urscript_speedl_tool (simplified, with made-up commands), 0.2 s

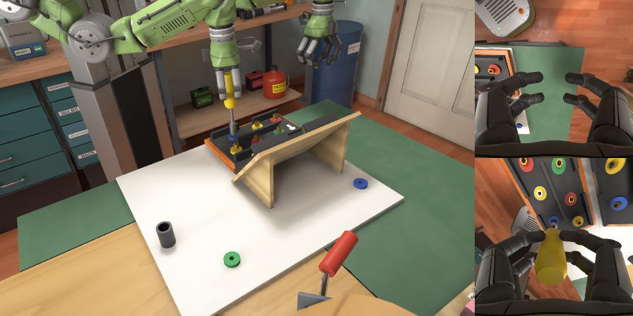R -48 368 784, 1 100 1, 13 1 -99, 18, tips 19 -19 130, 18 15 130, -18 12 130, -18 -16 130. L 220 372 970, 0 100 0, 86 0 51, 30, tips 18 23 131, 18 -23 131, -18 -22 130, -18 23 131. Base. Camera 529, -4 59 81, 100 7 0

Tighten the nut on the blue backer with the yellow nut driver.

right: speedl(in_tool([0.001, 0.001, 0.015, -0.03, 0.04, 0.45]), a=5)
right: rq_move(249)
right: set_thumb([0.000, 0.000, 0.000])
right: set_index([0.005, -0.005, -0.007])
right: set_middle([0.000, 0.000, 0.000])
right: set_ring([0.005, 0.002, -0.002])
left: speedl(in_tool([0.000, 0.000, 0.000, 0.00, 0.00, 0.00]), a=5)
left: rq_move(195)
left: set_thumb([0.000, 0.000, 0.000])
left: set_index([0.000, 0.000, 0.000])
left: set_middle([0.000, 0.000, 0.000])
left: set_ring([0.000, 0.000, 0.000])
set_base([0.000, 0.000, 0.00])
